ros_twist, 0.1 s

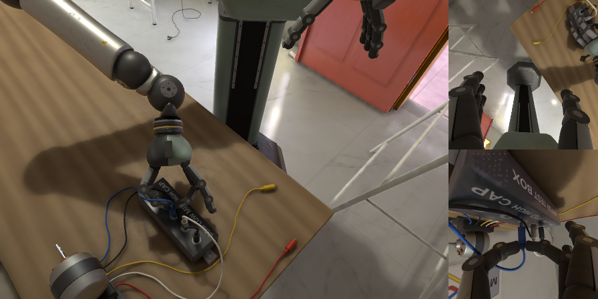R 589 -245 77, 82 6 -57, -8 100 -2, 6, tips 0 -14 130, 23 77 145, 0 10 131, -23 77 146. L 409 43 346, 0 0 -100, 0 -100 0, 126, tips 0 76 145, 23 -74 147, 0 -74 147, -23 -74 147. Base. Camera 878 -200 634, -61 10 -78, 7 100 7

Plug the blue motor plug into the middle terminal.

right_twist: {linear: {x: -0.004, y: 0.007, z: -0.002}, angular: {x: 0.00, y: 0.00, z: 0.00}}
right_gripper: {position: 0.000}
right_thumb: {thumb_x: 0.000, thumb_y: 0.000, thumb_z: 0.000}
right_index: {index_x: 0.000, index_y: 0.000, index_z: 0.000}
right_middle: {middle_x: 0.000, middle_y: 0.000, middle_z: 0.000}
right_ring: {ring_x: 0.000, ring_y: 0.000, ring_z: 0.000}
left_twist: {linear: {x: 0.000, y: 0.000, z: 0.000}, angular: {x: 0.00, y: 0.00, z: 0.00}}
left_gripper: {position: 0.126}
left_thumb: {thumb_x: 0.000, thumb_y: 0.000, thumb_z: 0.000}
left_index: {index_x: 0.000, index_y: 0.000, index_z: 0.000}
left_middle: {middle_x: 0.000, middle_y: 0.000, middle_z: 0.000}
left_ring: {ring_x: 0.000, ring_y: 0.000, ring_z: 0.000}
cmd_vel: {linear: {x: 0.000, y: 0.000}, angular: {z: 0.00}}
